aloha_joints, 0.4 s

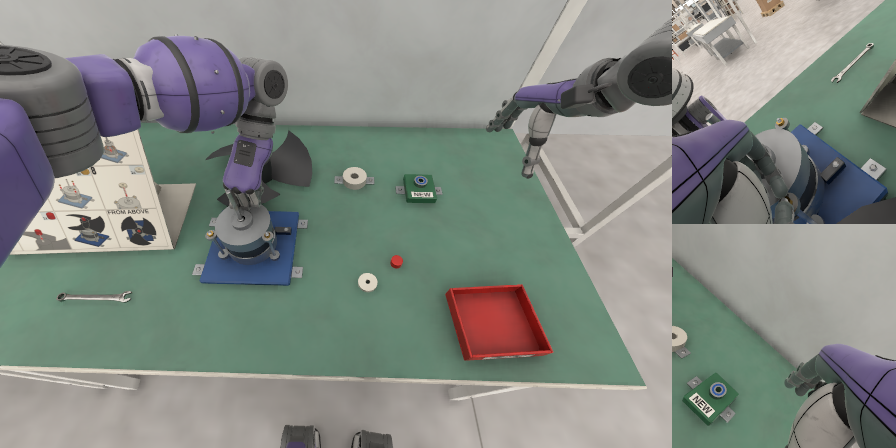R joints 101 66 -88 105 69 -56 33, 528 -265 209, 0 0 -100, 97 23 0, 96, tips 15 -12 123, 21 106 124, 4 106 125, -13 107 122. L joints 99 26 -105 62 104 -103 -155, 474 207 89, 6 4 -100, 98 -21 5, 0, tips 18 -34 106, 19 -55 108, 7 -43 73, -10 -40 65. Torso joints 503. Base. Head 4 55. Camera 115 5 536, 57 4 -82, 8 -100 0
[1.719, 0.448, -1.836, 1.079, 1.822, -1.798, -2.703, 0.00, 0.018, -0.034, 0.106, 0.019, -0.055, 0.108, 0.007, -0.043, 0.073, -0.010, -0.040, 0.065, 1.756, 1.146, -1.528, 1.837, 1.196, -0.974, 0.569, 1.00, 0.015, -0.012, 0.123, 0.021, 0.106, 0.124, 0.004, 0.106, 0.125, -0.013, 0.107, 0.122, 0.503, 0.000, 0.000, 0.000, 0.075, 0.962]

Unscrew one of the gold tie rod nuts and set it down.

[1.665, 0.545, -1.731, 0.996, 2.042, -1.655, -2.176, 0.00, 0.018, -0.040, 0.104, 0.020, -0.049, 0.105, 0.007, -0.043, 0.069, -0.010, -0.040, 0.060, 1.755, 1.144, -1.529, 1.835, 1.196, -0.974, 0.570, 1.00, 0.015, -0.012, 0.123, 0.021, 0.106, 0.124, 0.004, 0.106, 0.125, -0.013, 0.107, 0.122, 0.503, 0.000, 0.000, 0.000, 0.076, 0.961]
